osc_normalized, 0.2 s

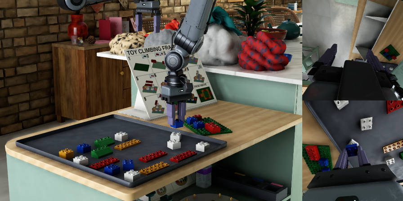R 190 -341 73, 0 0 -100, -97 24 0, 30. L 546 118 326, 0 0 -100, 0 -100 0, 94. Base. Camera -1076 -1389 540, 72 66 -24, 68 -74 0

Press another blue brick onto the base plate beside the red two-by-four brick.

[0.306, -0.008, 0.007, -0.012, 0.004, -0.086, 0.56, 0.000, 0.000, 0.000, 0.000, 0.000, 0.000, -1.00, 0.000, 0.000, 0.000]
